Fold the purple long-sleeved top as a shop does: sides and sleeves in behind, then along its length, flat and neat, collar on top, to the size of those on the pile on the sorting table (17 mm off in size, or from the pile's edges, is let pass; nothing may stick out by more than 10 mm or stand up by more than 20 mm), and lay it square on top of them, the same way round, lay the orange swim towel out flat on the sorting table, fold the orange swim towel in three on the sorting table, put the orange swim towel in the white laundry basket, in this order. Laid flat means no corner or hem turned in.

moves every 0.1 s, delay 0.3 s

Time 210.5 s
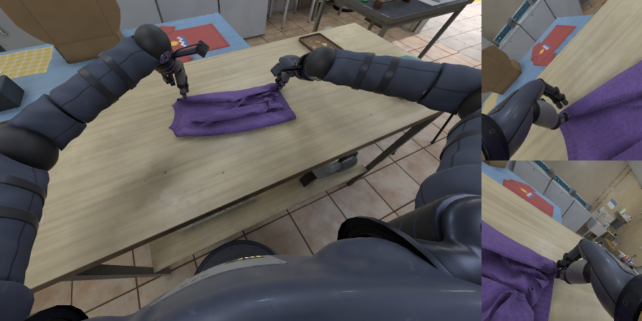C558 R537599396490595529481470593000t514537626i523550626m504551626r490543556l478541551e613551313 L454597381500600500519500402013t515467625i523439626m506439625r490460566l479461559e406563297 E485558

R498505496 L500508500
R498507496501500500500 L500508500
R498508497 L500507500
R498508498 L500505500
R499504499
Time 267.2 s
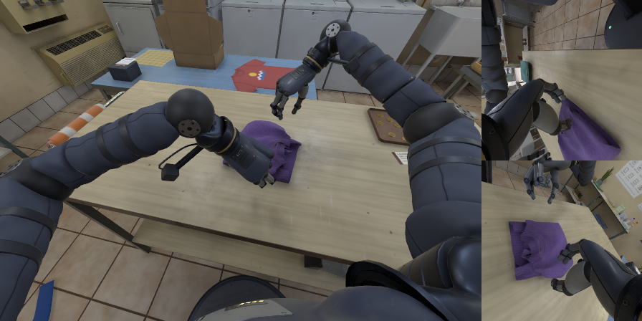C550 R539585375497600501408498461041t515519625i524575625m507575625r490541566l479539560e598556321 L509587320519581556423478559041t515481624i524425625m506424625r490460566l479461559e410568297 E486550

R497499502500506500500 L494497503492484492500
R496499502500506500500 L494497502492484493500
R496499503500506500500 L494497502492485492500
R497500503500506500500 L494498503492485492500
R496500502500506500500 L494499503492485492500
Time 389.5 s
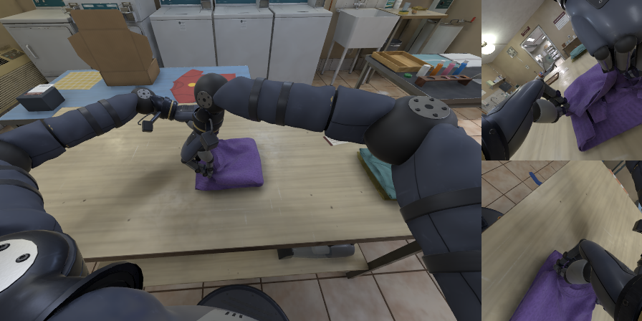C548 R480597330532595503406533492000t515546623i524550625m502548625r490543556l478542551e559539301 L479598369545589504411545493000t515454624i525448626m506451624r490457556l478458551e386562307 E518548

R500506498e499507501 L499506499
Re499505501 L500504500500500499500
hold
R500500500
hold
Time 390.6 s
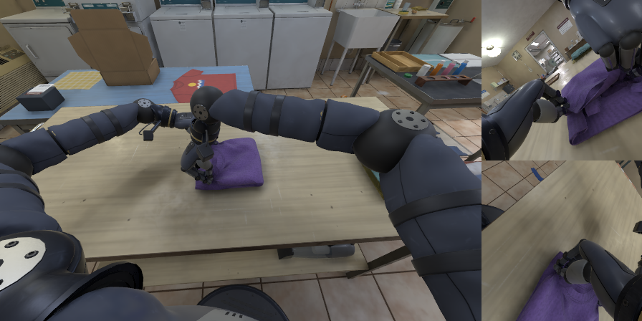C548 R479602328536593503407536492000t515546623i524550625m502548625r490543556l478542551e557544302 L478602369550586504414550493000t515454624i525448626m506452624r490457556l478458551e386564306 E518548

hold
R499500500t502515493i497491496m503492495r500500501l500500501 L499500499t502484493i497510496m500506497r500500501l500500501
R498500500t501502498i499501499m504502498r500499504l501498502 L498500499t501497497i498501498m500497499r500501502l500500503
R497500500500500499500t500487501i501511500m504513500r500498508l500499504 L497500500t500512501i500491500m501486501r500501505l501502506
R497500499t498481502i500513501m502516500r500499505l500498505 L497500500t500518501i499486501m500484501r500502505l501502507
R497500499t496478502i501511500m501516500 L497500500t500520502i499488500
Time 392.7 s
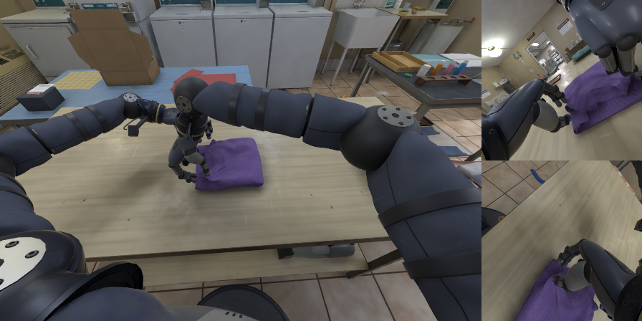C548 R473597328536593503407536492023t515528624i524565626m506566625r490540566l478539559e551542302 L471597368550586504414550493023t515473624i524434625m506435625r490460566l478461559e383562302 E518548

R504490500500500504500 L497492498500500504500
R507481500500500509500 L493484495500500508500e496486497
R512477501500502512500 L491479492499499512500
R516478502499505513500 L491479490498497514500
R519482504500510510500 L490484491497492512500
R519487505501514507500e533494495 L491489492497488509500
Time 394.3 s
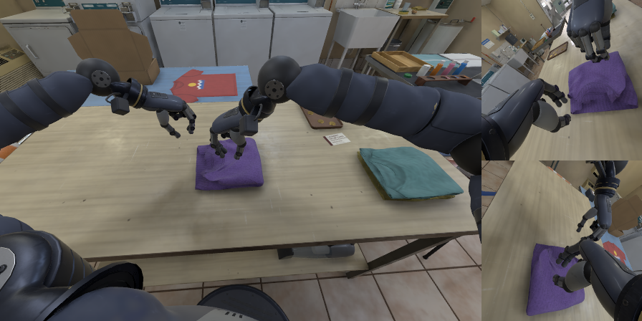C548 R496582334504600500408503540023t515528624i524565626m506566625r490540566l478539559e590539294 L459584359512599504414512450023t515473624i524434625m506434625r490460566l478461559e376551291 E518548

R526500507500517500500 L499499491498484504500
R526500507500517500500 L499499491499483501500
R527500507500517500500 L499499490500483500500
R528500507500517499500 L500500489500483500500
R528500507500517499500 L500500489500483500500
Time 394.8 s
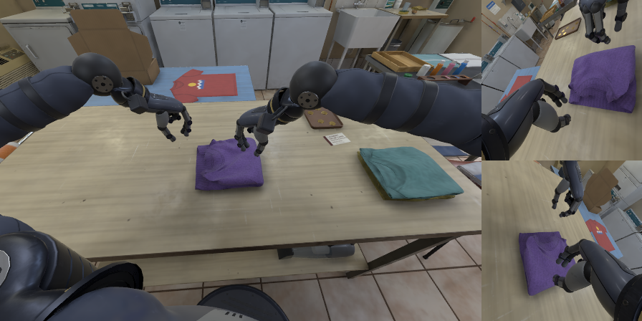C548 R510581338500600500426500567023t515528624i524565626m506566625r490540566l478539559e601536287 L457583354500600500431500427023t515473624i524434625m506434625r490460566l478461559e376550291 E518548

R526500507500517500500e510493490 L500500490500484500500
R522500506500514500500 L500500492500487500500
R516500504500509500500 L500500494500491500500
R508500502500505500500 L500500497500495500500
hold
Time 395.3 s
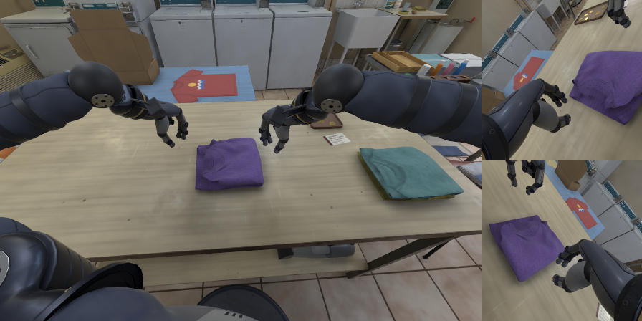C548 R524581342500600500450500587023t515528624i524565626m506566625r490540566l478539559e608533282 L456583349500600500457500410023t515473624i524434625m506434625r490460566l478461559e375550290 E518548

hold
hold
B500500498
B500500493
B500500484
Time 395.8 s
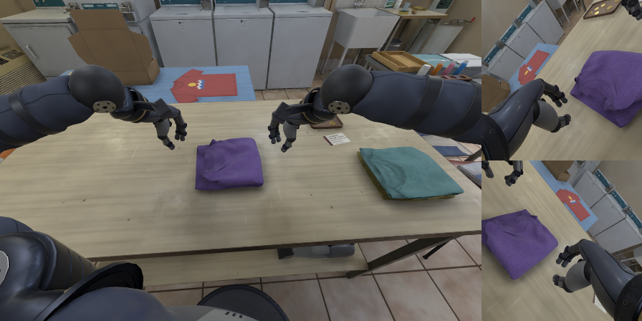C548 R529581343500600500459499591023t515528624i524565626m506566625r490540566l478539559e610533280 L456583347500600500466501406023t515473624i524434625m506434625r490460566l478461559e375550291 E518548

B500500475
B500500467
B500500460
R501500500 L501500500 B500500452
B500500446
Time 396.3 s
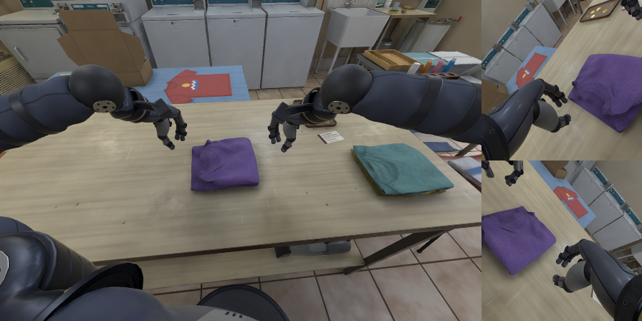C548 R529581343500600500459500591023t515528624i524565626m506566625r490540566l478539559e610532280 L456583347500600500465500406023t515473624i524434625m506434625r490460566l478461559e375550291 E518548

R502500499 B500500440
L501499500 B500500434
B500500428
B500500424
L501500500 B500500421
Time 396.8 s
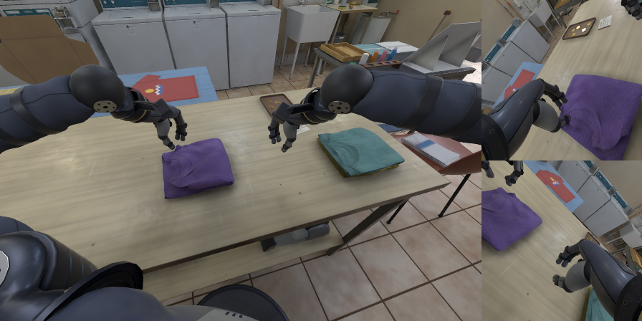C548 R529582343500600500458500591023t515528624i524565626m506566625r490540566l478539559e610533280 L456583347500600500465500406023t515473624i524434625m506434625r490460566l478461559e375550291 E518548

B500500419
B500500417
B500500416
B500500415
B500500416
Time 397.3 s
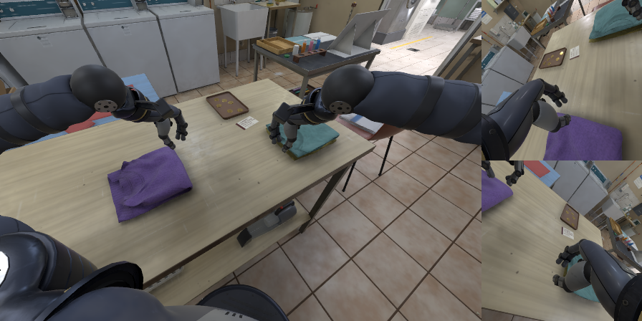C548 R529582343500600500458500591023t515528624i524565626m506566625r490540566l478539559e612533276 L457583347500600500465500406023t515473624i524434625m506434625r490460566l478461559e378550295 E518548

B500500417
B500500420
B500500423
B500500427
B500500432
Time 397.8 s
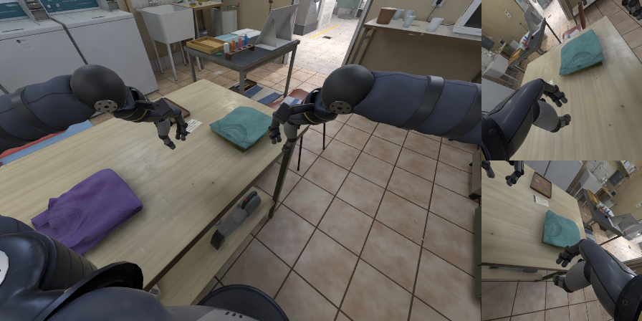C548 R529582343500600500458500591023t515528624i524565626m506566625r490540566l478539559e610533280 L457583347500600500465500406023t515473624i524434625m506434625r490460566l478461559e375550291 E518548

B500500438
L499500499 B500500444
B500500450
R499499500 B500500457
B500500465
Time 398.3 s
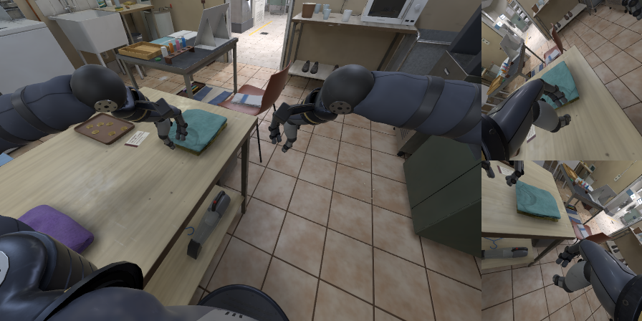C548 R529582343500600500458500591023t515528624i524565626m506566625r490540566l478539559e610533280 L457583347500600500465500406023t515473624i524434625m506434625r490460566l478461559e375550291 E518548

B500500473
R499500500 L499500500 B500500481
B500500489
R499500500 L498500499 B502500497
B509500500
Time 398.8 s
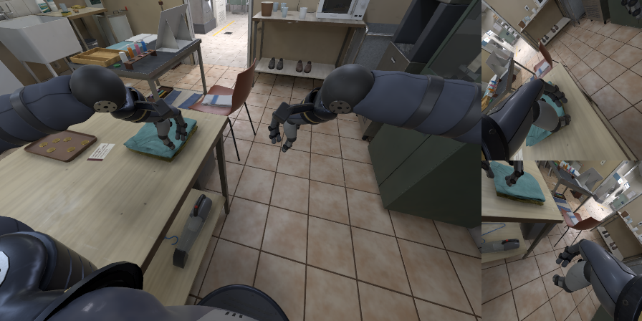C548 R529581343500600500458500591023t515528624i524565626m506566625r490540566l478539559e610533280 L456583347500600500465500406023t515473624i524434625m506434625r490460566l478461559e375550291 E518548

L500500500 B518500501
B529500500
B539500500
B548500500
B555500500
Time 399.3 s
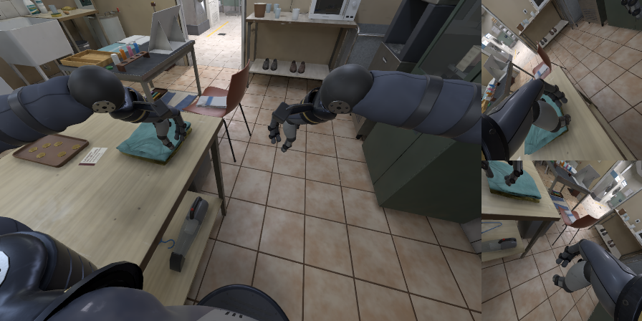C548 R529581343500600501459499591023t515528624i524565626m506566625r490540566l478539559e610533281 L456582347500600501466501406023t515473624i524434625m506434625r490460566l478461559e375550292 E518548

B560500500
B565500500
B568500500
B569500500
B569500499
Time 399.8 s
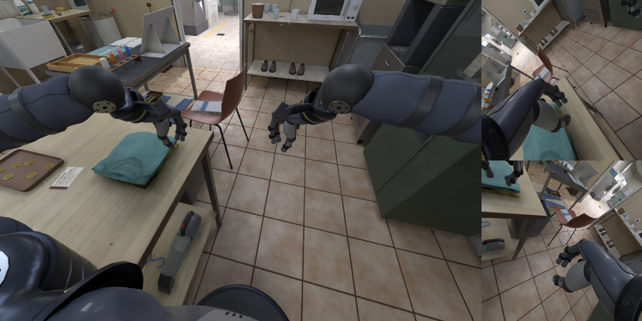C548 R529581343500600501458499591023t515528624i524565626m506566625r490540566l478539559e610532280 L456583347500600501465501406023t515473624i524434625m506434625r490460566l478461559e375550291 E518548

B567500499
B562500499
B557500500
B550500500
B542500500
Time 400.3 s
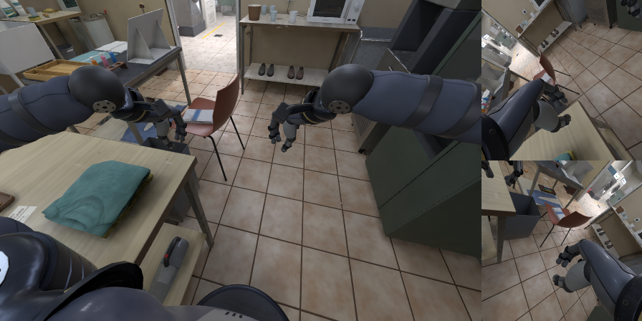C548 R529581343500600500458500591023t515528624i524565626m506566625r490540566l478539559e609532280 L456583347500600500465500406023t515473624i524434625m506434625r490460566l478461559e375550290 E518548

B533500500
L499499498500500500500 B523500500
B512500500
B503500501
B500500506
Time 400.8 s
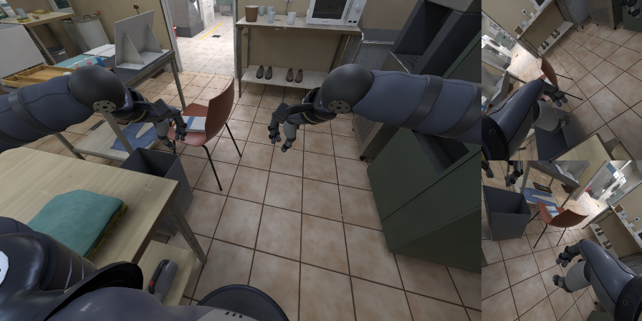C548 R529582343500600500458500591023t515528624i524565626m506566625r490540566l478539559e609532280 L456583347500600500465500406023t515473624i524434625m506434625r490460566l478461559e375550290 E518548

B500500513
B500500521
R499501502 B500500528
B500500535
L499499499 B500500541
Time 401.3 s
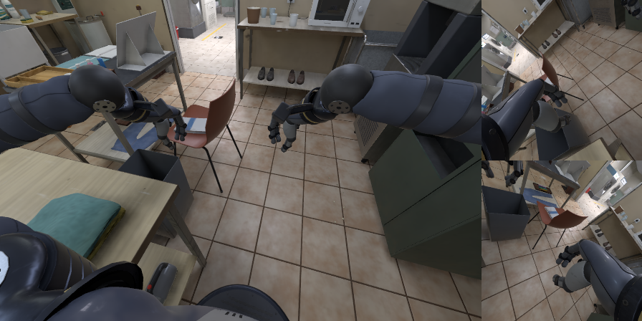C548 R529581343500600501458499591023t515528624i524565626m506566625r490540566l478539559e609533281 L456582347500600500465500406023t515473624i524434625m506434625r490460566l478461559e375550291 E518548

B499500547
B500500552
R499500500 L499500499 B500500558
R499500500500499500500 B500500563
B500500568
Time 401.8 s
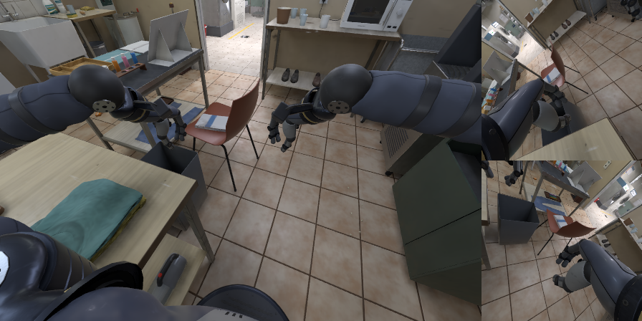C548 R528581343500600500459500591023t515528624i524565626m506566625r490540566l478539559e609533280 L456583347500600500465500406023t515473624i524434625m506434625r490460566l478461559e375550291 E518548

B500500571
B500500575
L500500500 B500500579
B500500582
B500500584
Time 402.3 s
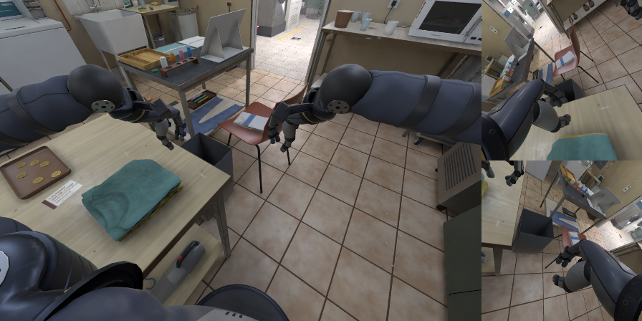C548 R528581343500600500458500591023t515528624i524565626m506566625r490540566l478539559e609533280 L456583347500600500465500406023t515473624i524434625m506434625r490460566l478461559e375550290 E518548

B500500585
B500500586
B500500586
B500500586
B500500586
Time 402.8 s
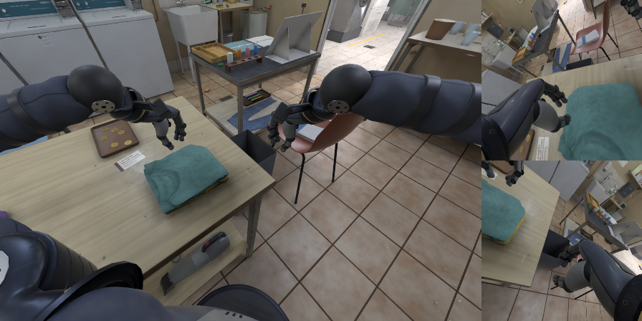C548 R528581343500600500458500591023t515528624i524565626m506566625r490540566l478539559e609533280 L456583347500600500465500406023t515473624i524434625m506434625r490460566l478461559e375550290 E518548

B500500585
B500500582
B500500579
B500500576
B500500573
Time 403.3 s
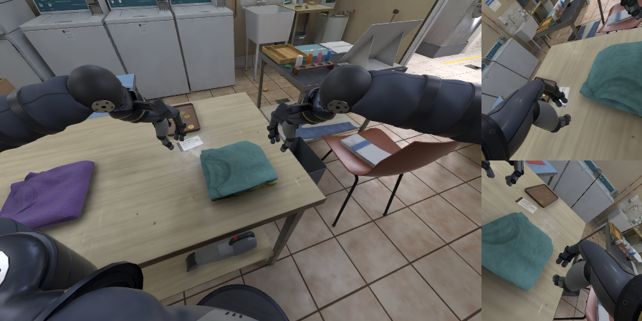C548 R528581343500600500458500591023t515528624i524565626m506566625r490540566l478539559e607533284 L456583347500600500465500406023t515473624i524434625m506434625r490460566l478461559e373550286 E518548

B500500569
B500500565
B500500559
B500500553
B500500548
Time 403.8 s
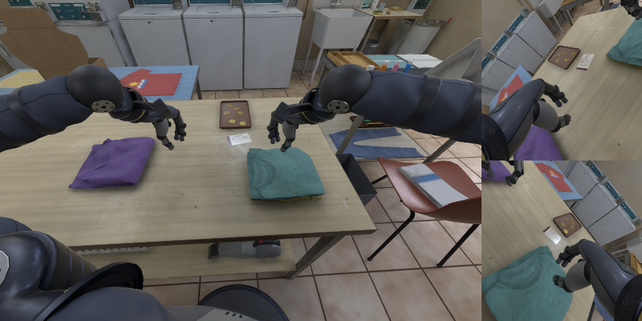C548 R528581343500600500458500591023t515528624i524565626m506566625r490540566l478539559e609533280 L456583347500600500465500406023t515473624i524434625m506434625r490460566l478461559e375550290 E518548

B500500542
L501500500 B500500536
R501500500 B500500529
B500500522
L501499500 B500500515
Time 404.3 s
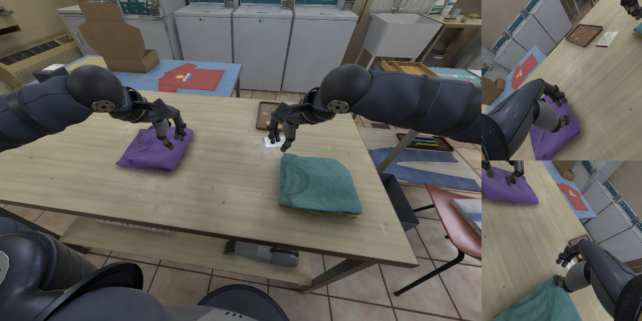C548 R528581343500600500458500591023t515528624i524565626m506566625r490540566l478539559e609533280 L456583347500600500465500406023t515473624i524434625m506434625r490460566l478461559e375550290 E518548

R502500499500501500500 L502499500 B500500508
hold
hold
L500500500
hold
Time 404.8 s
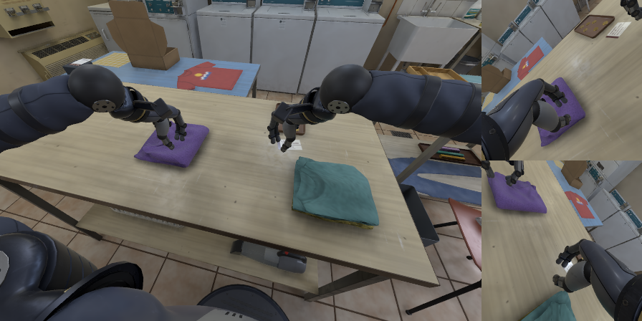C548 R529582343500600500458500591023t515528624i524565626m506566625r490540566l478539559e610533280 L456583347500600500465500406023t515473624i524434625m506434625r490460566l478461559e375550291 E518548

hold
E491501
E471504
E448507
E439508
E452507
